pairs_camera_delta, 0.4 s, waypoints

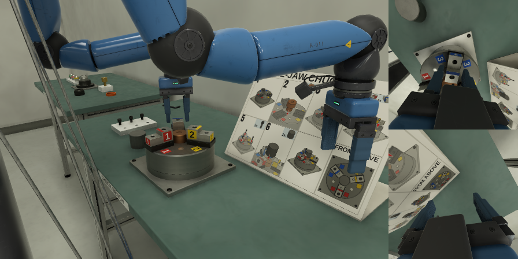R 296 50 562, 3 93 36, 5 35 -93, 94. L -50 -37 840, 4 94 34, 99 -7 9, 45. Base. Camera 398, -3 -93 -35

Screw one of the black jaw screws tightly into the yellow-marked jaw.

R: position x=+0 y=+0 z=+0 | L: position x=-25 y=-30 z=+39 rotation rx=+0.4 ry=+3.6 rz=+1.5 grip=-11 | base forward=+0 left=+0 turn_left=+0.0
